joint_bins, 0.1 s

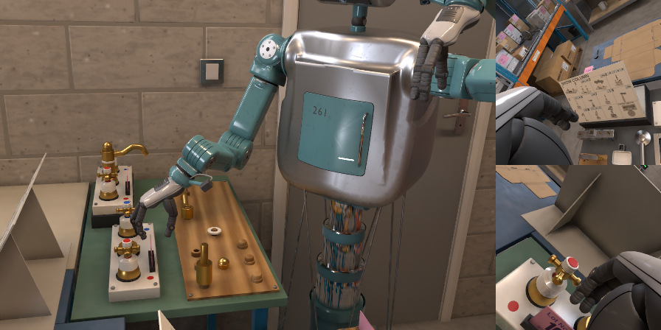R joints 23 12 -21 98 -15 -89 56, 518 -248 112, 5 -1 -100, 79 -61 5, 42, tips 15 19 124, 21 76 125, 4 76 125. L joints 101 65 -49 116 86 -108 46, 401 318 530, 0 0 -100, -100 0 0, 96, tips 15 12 123, 21 -106 124, 4 -106 125. Torso joints 406. Base. Camera 1289 598 696, -75 -56 -34, -61 79 3

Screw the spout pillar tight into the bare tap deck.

129 128 121 135 138 128 115 127 128 128 128 128 128 128 128 128 128 128 128 128 128 128 128 128 255 128 128 128 128 128 128 128 128 128 128 128 128 128
